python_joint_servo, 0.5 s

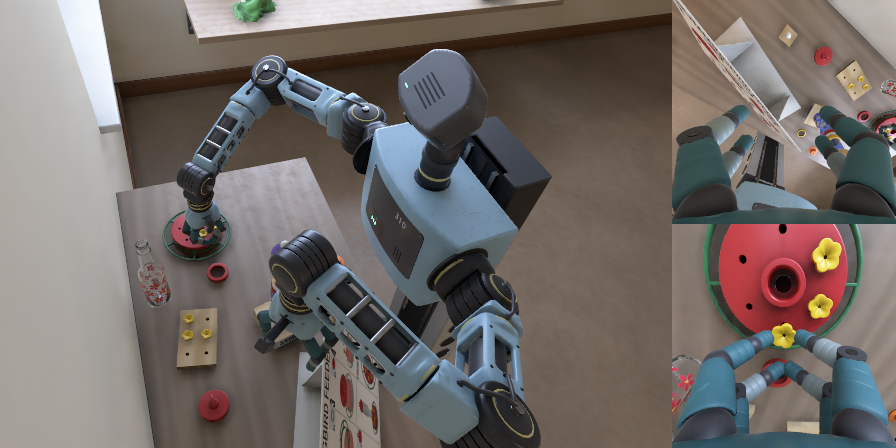R joints 87 69 -115 102 -97 64 23, 430 -350 67, -1 0 -100, -98 -21 1, 19, tips 18 -17 130, 19 18 130, -19 6 126, -19 -6 126. L joints 124 50 -94 113 -60 102 7, 381 168 409, 0 0 -100, 52 -86 0, 72, tips 19 44 131, 19 -44 131, -19 -44 131, -19 44 131. Torso joints 696. Base. Camera 539 503 1162, -32 -55 -77, -91 40 10
right.servo_j([1.524, 1.202, -2.003, 1.783, -1.696, 1.115, 0.402])
right.gripper.move(0.019)
right.move_thumb(0.018, -0.017, 0.130)
right.move_index(0.019, 0.018, 0.130)
right.move_middle(-0.019, 0.006, 0.126)
right.move_ring(-0.019, -0.006, 0.126)
left.servo_j([2.172, 0.874, -1.636, 1.979, -1.055, 1.773, 0.117])
left.gripper.move(0.072)
left.move_thumb(0.019, 0.044, 0.131)
left.move_index(0.019, -0.044, 0.131)
left.move_middle(-0.019, -0.044, 0.131)
left.move_ring(-0.019, 0.044, 0.131)
torso.move(0.696)
base.move(0.000, 0.000, 0.000)

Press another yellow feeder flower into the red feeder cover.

right.servo_j([1.491, 1.186, -2.010, 1.752, -1.710, 1.071, 0.398])
right.gripper.move(0.004)
right.move_thumb(0.018, -0.004, 0.125)
right.move_index(0.019, -0.004, 0.121)
right.move_middle(-0.019, -0.003, 0.122)
right.move_ring(-0.019, 0.002, 0.122)
left.servo_j([2.172, 0.873, -1.636, 1.978, -1.055, 1.773, 0.117])
left.move_thumb(0.018, 0.044, 0.131)
